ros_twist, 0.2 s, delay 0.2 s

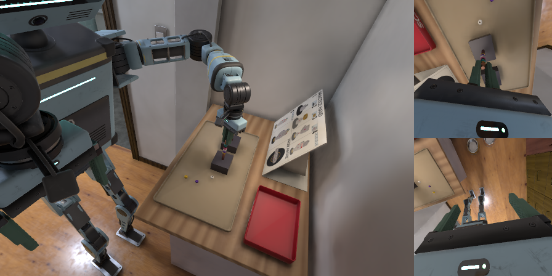R 416 -221 402, 0 0 -100, 0 -100 0, 110. L 486 317 159, 0 -1 -100, -92 40 -1, 11. Base. Camera 655 -287 710, -29 69 -66, 88 46 9

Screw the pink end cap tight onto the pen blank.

right_twist: {linear: {x: 0.000, y: 0.000, z: 0.000}, angular: {x: 0.00, y: 0.00, z: 0.00}}
right_gripper: {position: 0.110}
left_twist: {linear: {x: 0.001, y: 0.000, z: -0.001}, angular: {x: 0.01, y: 0.01, z: -2.17}}
left_gripper: {position: 0.007}
cmd_vel: {linear: {x: 0.000, y: 0.000}, angular: {z: 0.00}}
